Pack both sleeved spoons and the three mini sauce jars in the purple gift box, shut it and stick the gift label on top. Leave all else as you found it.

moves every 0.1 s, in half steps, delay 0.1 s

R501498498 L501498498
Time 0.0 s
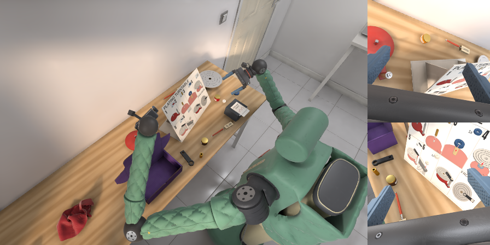C556 R574739484419551473462489592110e694811497 L456729418480566573569456558110e454780288

R502494497 L501494498
R502484497e494488501 L501484498e501490506
R501470498e496472500 L502470497e502476504
R501456498e496460500 L502456497e502462504
R502448497e495454504 L502448497e500456507
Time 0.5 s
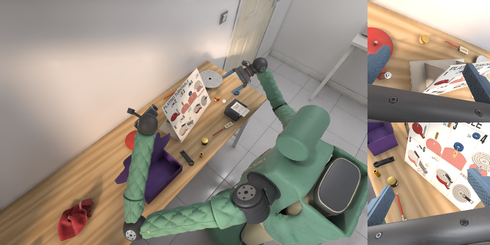C556 R574734484419551472462489592110e694806497 L456724418480566573569456558110e453775288

R502440497e492446509 L501440498e497452512
R501448498e494452506 L501448498e499456509
R501452498e494458501 L501454498e501460506
R501456498e494460498 L501456498e502460504
R501452498e494456501 L502450497e501458506
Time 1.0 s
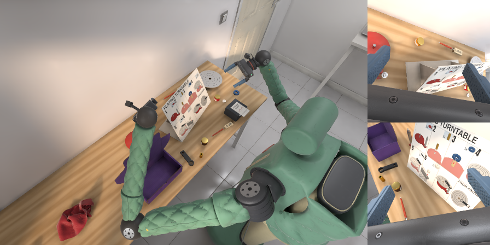C556 R574720484419551472462489592110e693793498 L456711418480566573569456558110e453762289

R504454498e496460500 L502454497e501462506
R504452498e494458501 L501454498e501460506
R501458498e496460500 L501458498e501462506
R501454498e494458501 L501454498e501460506
R501456498e496458500 L502454497e501460506
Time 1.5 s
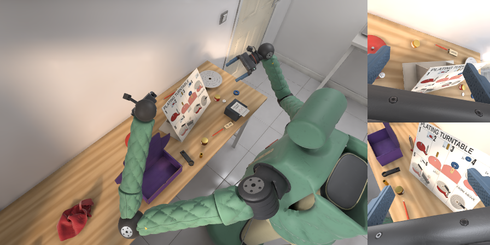C556 R574710484419551472462489592110e693784498 L456700418480566573569456558110e453753289

R502462497e496464495 L502462497e503466502
R502476497e498478492 L502476497e504478500
hold
hold
hold
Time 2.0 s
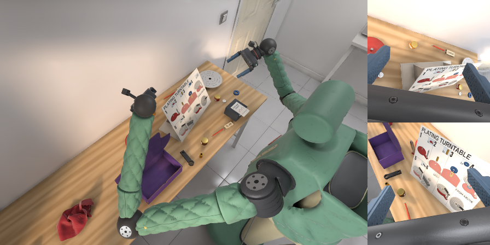C556 R574704484419551473462489592110e694776497 L456694417480566573569456558110e454745288

hold
hold
R502496497 Le498496499
Le492474479
Le489452462
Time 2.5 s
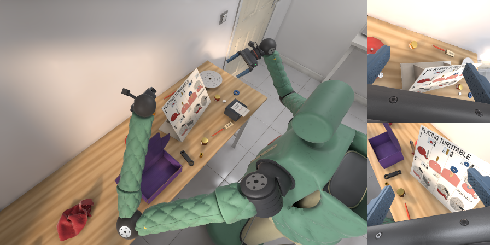C556 R574704484419551472462489592110e694776497 L456694418480566573569456558110e453742286

Le487444456
Le490444460
Le490444463
Le493446467
Le494448468
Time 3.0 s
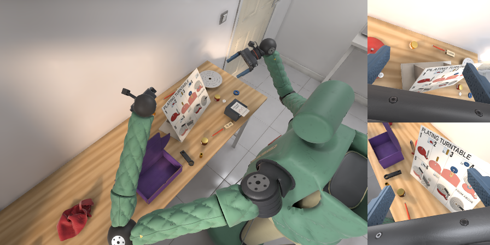C556 R574704484419551472462489592110e694776497 L456694418480566573569456558110e451730276

Le495448473
Le496448476
Le497452479
Le498454485
Le499456487
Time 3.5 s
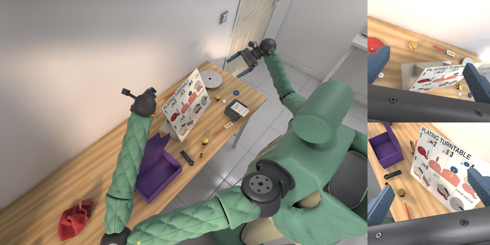C556 R574704484419551472462489592110e694776497 L456694418480566573569456558110e450715267

Le500454486
Le500456488
Le500458488
Le500462488
Le500462496
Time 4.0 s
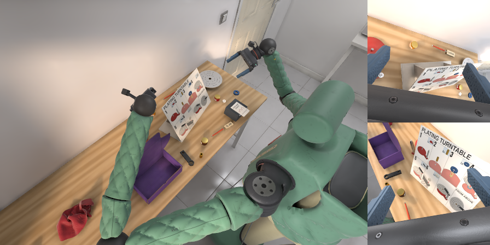C556 R574704484419551472462489592110e694776497 L456694417480566573569456558110e450702261

Le500464496
Re497500501 Le500464496
Le502464497
Le502462497
Le502464497
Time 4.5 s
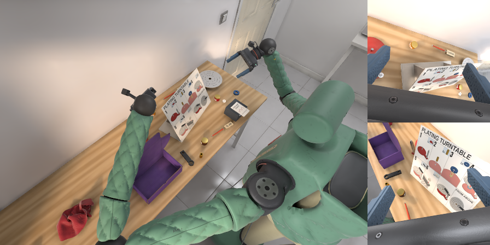C556 R574704484419551472462489592110e694776497 L456694418480566573569456558110e452690256

Le502468501
Le502470501
Le502466504
hold
hold
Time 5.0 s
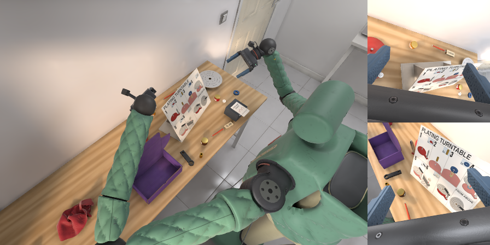C556 R574704484419551472462489592110e694776497 L456694418480566573569456558110e453682254

hold
R474512519501496498460 L499518521500514504460
R446526541502494494460 L497540546498530511460
R421538561501492491460e438492523 L495562568498542515460e478516557
R411544569502490489460e426492524 L493570578498548518472
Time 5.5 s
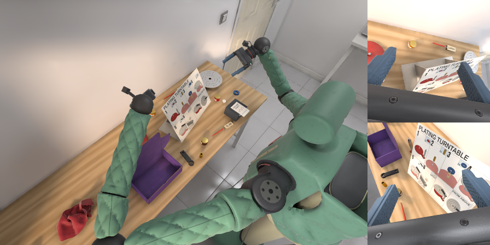C556 R564709491422554470458490590074e687775500 L455702426490566575581462545072e451684261

R408546570502490489462e420492522 L493570578497550519500
R406544571502490489500e417488523 L497572576497552519500
R408542570502490489500e412486523 L498570574497552519500
R408542570502490489500e409484520 L498572574497554519500
R406544571504490490500e404482517 L496574578499554521500
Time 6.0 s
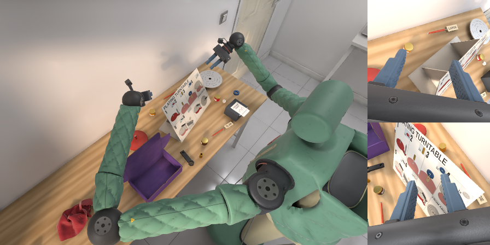C556 R539722510431562462448494585036e667771505 L453722447514569571597478502066e445691281

R405544572504490490500e403478515 L494574577500552519500
R407542572502490489500e402474513 L495572575497550519500
R407542572502490489500e397468513 L495574575497552519500
R411542569504492490500e399464510 L494570570497550519500
R413540566503492492500e399460507 L495566563498546518500
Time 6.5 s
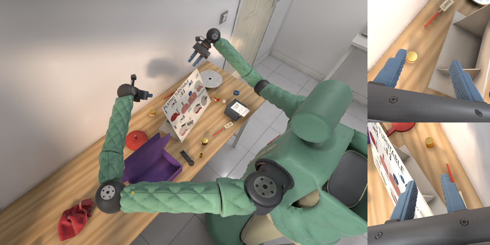C556 R513734529442569457439498579036e643764509 L450743467533574558590493457066e443702308

R428530554503492492500e410460504 L497550553499538516500
R447522540503494495500 L497540538500530512500
R474508519 L500516519500516507500
R492500505 L502502504
hold
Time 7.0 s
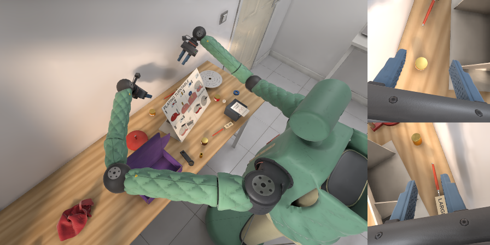C556 R501740538447572455435500576036e631758510 L449752477539578550579500438066e444706322

L502496497
hold
hold
R500496500
R501494498
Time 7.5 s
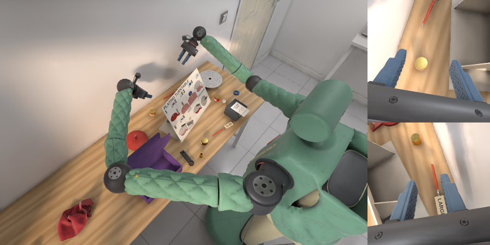C556 R501740538446572456436499577036e631758510 L449752477539578550579500439066e444706322

hold
hold
hold
hold
Le502494523
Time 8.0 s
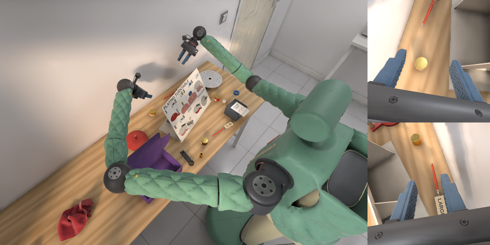C556 R501740538446572456436499577036e631758510 L450752476539578550579500439066e444706322

Le501466522
Le500446526
Re484494499 Le502434527
Re486496500 Le504434531
Le506436535
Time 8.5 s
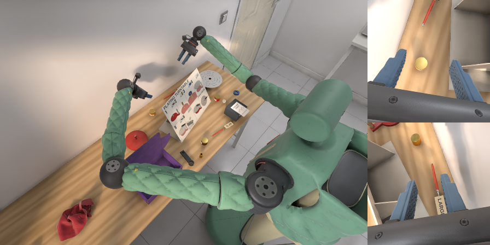C556 R501740538446572456436499577036e631758510 L450752476539578550579500439066e444690323

R501496498 Le509440534
Le511440538
Le514442542
Le515446543
Le516452546
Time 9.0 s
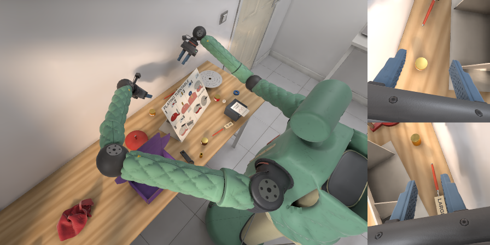C556 R501740538446572456436499577036e631758510 L450752477539577550579500439066e446674327

Le518454547
Le521452549
Le523456550
Le523462553
Le523466553
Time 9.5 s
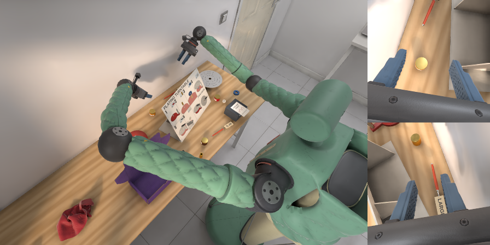C556 R501740538446572456436499577036e631758510 L450752477539577550579500439066e452654335

Le525468554
Le527468558
Le527474558
Le525480554
hold
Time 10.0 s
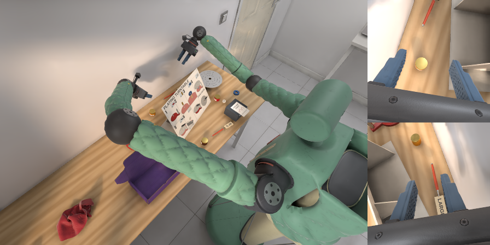C556 R501740538446572456436499577036e631758510 L450752477539578550579500439066e459641343

L499496497
hold
hold
hold
hold
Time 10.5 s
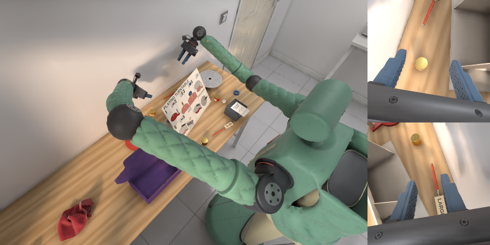C556 R501740538446572456436499577036e631757510 L449752477539578550579500439066e460640344

Re504472517
Re521452530
Re530440535
R501496498500500500500e525438532
R501496498e521438530
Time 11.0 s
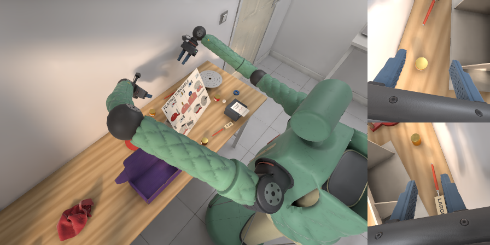C556 R501740538446572456436500577036e638750515 L450752477539578550579500439066e460640344

Re516440527
Re513438525
Re509436523
Re505442518
R502494497e502444515
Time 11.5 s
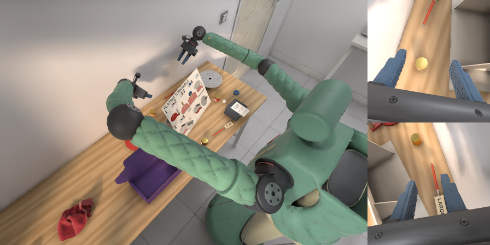C556 R501740538447572455436500577036e648730524 L450752477539578550579500439066e460640344

Re500440514
Re497442512
Re491442511
Re490446508
Re489444507
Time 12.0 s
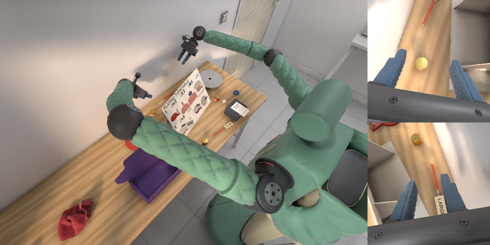C556 R501740538447572455436500577036e652717527 L450752477539578550579500439066e460641344

Re483460504
R501496498
hold
hold
hold
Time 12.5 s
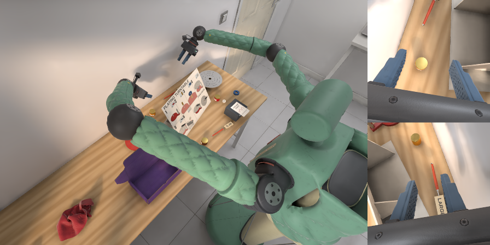C556 R501740538447572455436500577036e654708529 L450752477539578550579500439066e460640344

R500530496 L497530493e483554515
R499566494 L495568490e466592505
R496600495 L491602485e453630496
R493610496500498500500 L488610485e451648488
R496620495 L489616484e458654488
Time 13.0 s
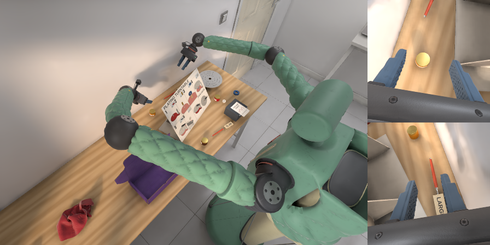C556 R500759538447572455435500576036e653716528 L448770475539578549579500438066e452661340

R499618494 L491608485e470646495
R500616496 L493588489e484616506
R500610496500498500500 L496564491
R500590496 L499532494
R499566497 L500510496
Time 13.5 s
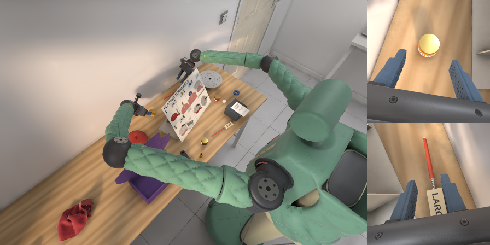C556 R500788538448572454434500575036e650729525 L446792473539578550579500438066e447682337

R499534497
hold
L499496497
hold
hold
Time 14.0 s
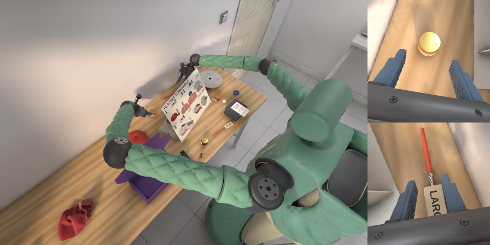C556 R499793538447572454434500575036e649731524 L446792472539578550579500439066e447682337

hold
R502494497 L502494497
hold
R500494496 L500494496
hold
hold
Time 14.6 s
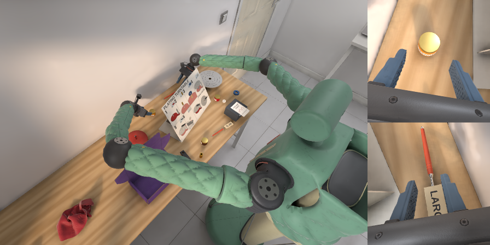C556 R500793537447572454434500575036e649731524 L446791472539578550579500439066e447682337

hold
R485520483 L513522513
R468542468e442526487 L527546529
R457556459 L533562537
R457552463 L530560538
R466544467 L526548530
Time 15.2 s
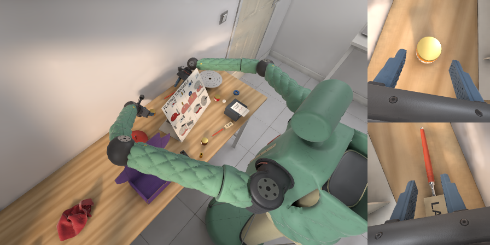C556 R493802532448572454434500575036e641736522 L451801479539578550579500438066e449690346

R477528473 L520532520
R489512484 L513514506
hold
hold
hold
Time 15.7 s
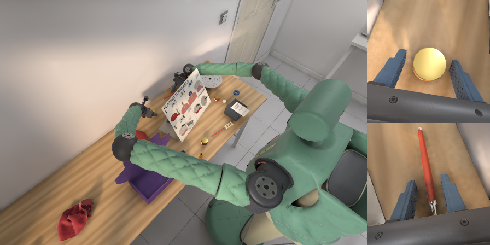C556 R488808527448572454434500575036e638738520 L454808483539578550579500439066e450694349

R500498500500500500464 L500498500500500500460
L500498500500500500460
L499496497500500500460
L500496496500500500460
R500494496 L500496496500500500460
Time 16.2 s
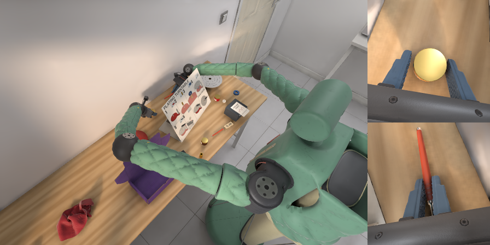C556 R488808528448572454434500575011e638738520 L454808483539578550579500439042e450694349

L501496498500500500490
R501490498 L501490498500500500490
R501462498e478508493 L501462498500500500490e506492513
R501428498e487474506 L499428497e503466507
R502402497 L499396494e503446499
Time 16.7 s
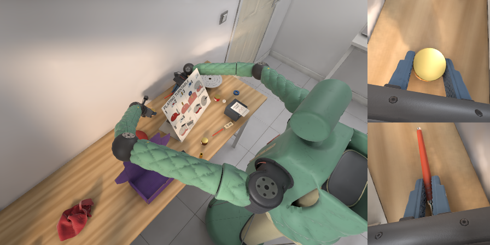C556 R488803528448571454434500575011e639735521 L454803483539578550579500439042e450688349

R504382498 L496380491
R503372495 L493368489
R504366498 L490368486
R502368497 L490366486e507440485
R502372497 L491370487e505454482
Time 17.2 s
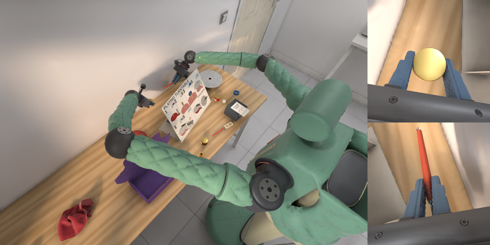C556 R489776528447572454434500575011e643723525 L453775481538578550579500439042e450671342

R504370498 L490366489e501470477
R506368494 L491368485e502468478
R511372486 L497372475e508456477
R524378473 L507374462e509450468
R548404447 L524392439e508452450
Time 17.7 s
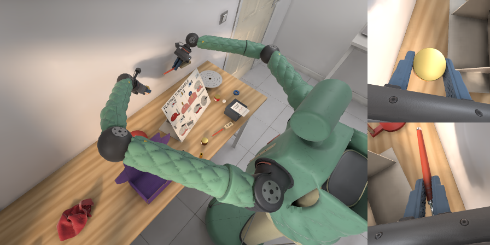C556 R491739526447572454434500575011e647706528 L451738477539578550579500439042e452650328

R567430424 L538410418e503464428
R581460409 L552438398e494492409
R584480404 L559462388
R584492401e565496498 L559478384e495510400
R582494400e563494497 L561482385e495524400
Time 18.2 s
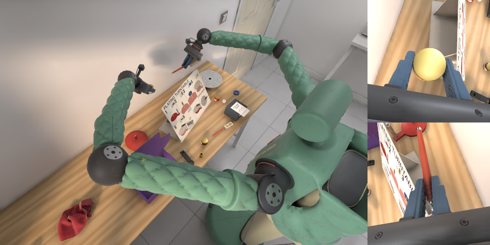C556 R510726505447572455435499576011e668701529 L463720453538578550579500439042e453643299

R580492407e555496495 L559486388
R579494408e554500494 L558486393e498538402
R567494424e542498493 L551486412e498540421
R551496442 L539492430e500530443
R526496469 L521494463
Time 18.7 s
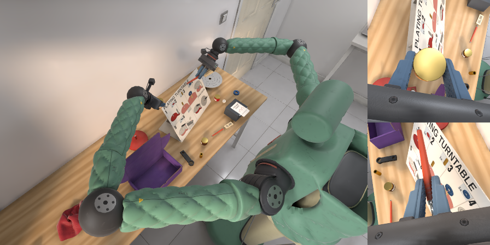C556 R529725485447572455435500576011e683699528 L477717429538578550579500439042e454648276

R511500490
L500500500
hold
hold
hold
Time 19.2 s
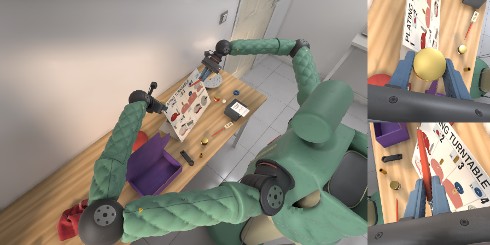C556 R532725481448572454434500575011e685699527 L479717425539578549579500439042e455649272

R504494493 L506494494
R506496494 L506494494
hold
L501498498
hold
